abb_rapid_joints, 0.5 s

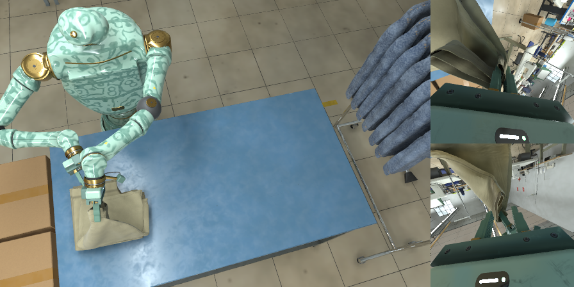R joints 66 53 -80 130 0 -68 105, 548 -137 245, 95 31 -9, -31 95 0, 40. L joints 99 -13 -71 43 65 -76 -17, 710 -115 318, 74 -20 -64, 65 -3 76, 6. Torso joints 306. Base. Camera 1048 144 1497, -39 16 -91, 28 96 6
T_ROB_R: MoveAbsJ [66.1,52.9,-79.8,130.4,-0.1,-68.0,105.5], vmax, fine, tool0;
T_ROB_R: g_MoveTo 39.7;
T_ROB_L: MoveAbsJ [98.7,-13.5,-71.5,43.0,64.5,-75.9,-16.8], vmax, fine, tool0;
T_ROB_L: g_MoveTo 6.3;
Set_torso [305.7];
Set_base [0.0,0.0,0.0];

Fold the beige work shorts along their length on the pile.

T_ROB_R: MoveAbsJ [64.4,52.4,-78.8,131.8,12.3,-78.0,103.8], vmax, fine, tool0;
T_ROB_L: MoveAbsJ [98.7,-13.4,-71.5,43.2,64.4,-75.9,-16.6], vmax, fine, tool0;
T_ROB_L: g_MoveTo 6.4;
Set_base [0.1,0.0,0.0];
